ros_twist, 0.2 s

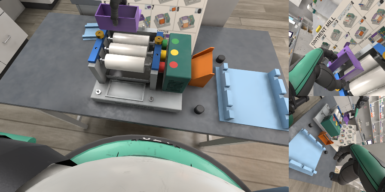R 332 -482 1123, 45 -4 -89, 16 99 3, 38, tips 15 21 124, 24 73 125, 6 73 125, -10 40 66, -21 39 60. L 474 149 1054, 0 17 -99, -100 -1 0, 55, tips 15 -11 125, 24 -81 126, 7 -81 125, -10 -42 56, -22 -42 51. Base. Head 9 60. Camera 107 10 1297, 41 8 -91, 15 -99 -2

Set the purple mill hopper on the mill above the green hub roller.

right_twist: {linear: {x: 0.000, y: 0.000, z: 0.000}, angular: {x: 0.00, y: 0.00, z: 0.00}}
right_gripper: {position: 0.038}
right_thumb: {thumb_x: 0.000, thumb_y: 0.000, thumb_z: 0.000}
right_index: {index_x: 0.000, index_y: 0.000, index_z: 0.000}
right_middle: {middle_x: 0.000, middle_y: 0.000, middle_z: 0.000}
right_ring: {ring_x: 0.000, ring_y: 0.000, ring_z: 0.000}
right_little: {little_x: 0.000, little_y: 0.000, little_z: 0.000}
left_twist: {linear: {x: -0.067, y: -0.090, z: -0.059}, angular: {x: 0.01, y: 0.02, z: -0.07}}
left_gripper: {position: 0.040}
left_thumb: {thumb_x: 0.000, thumb_y: 0.000, thumb_z: 0.000}
left_index: {index_x: 0.000, index_y: 0.000, index_z: 0.000}
left_middle: {middle_x: 0.000, middle_y: 0.000, middle_z: 0.000}
left_ring: {ring_x: 0.000, ring_y: 0.000, ring_z: 0.000}
left_little: {little_x: 0.000, little_y: 0.000, little_z: 0.000}
cmd_vel: {linear: {x: 0.000, y: 0.000}, angular: {z: 0.00}}
head: {pan: 0.00, tilt: 0.00}
